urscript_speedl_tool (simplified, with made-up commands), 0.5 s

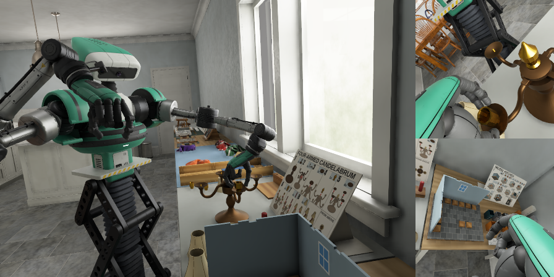R -227 74 612, 0 100 1, 93 1 -38, 40, tips 15 9 117, 15 85 118, 6 43 74, -10 40 66, -22 39 59. L 93 341 986, 0 100 0, 99 0 -14, 38, tips 16 -21 124, 24 -74 125, 6 -75 125, -10 -40 62, -21 -39 57. Base. Camera 538, -1 16 99, 100 8 0

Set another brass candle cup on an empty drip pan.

right: speedl(in_tool([0.000, 0.000, 0.000, 0.00, 0.00, 0.00]), a=5)
right: rq_move(147)
right: set_thumb([0.000, 0.000, 0.000])
right: set_index([0.000, 0.000, 0.000])
right: set_middle([0.000, 0.000, 0.000])
right: set_ring([0.000, 0.000, 0.000])
right: set_little([0.000, 0.000, 0.000])
left: speedl(in_tool([0.008, -0.001, -0.064, 0.00, 0.00, 0.00]), a=5)
left: rq_move(142)
left: set_thumb([0.000, 0.000, 0.000])
left: set_index([0.000, 0.000, 0.000])
left: set_middle([0.000, 0.000, 0.000])
left: set_ring([0.000, 0.001, 0.002])
left: set_little([-0.001, 0.000, 0.004])
set_base([0.000, 0.000, -0.002])
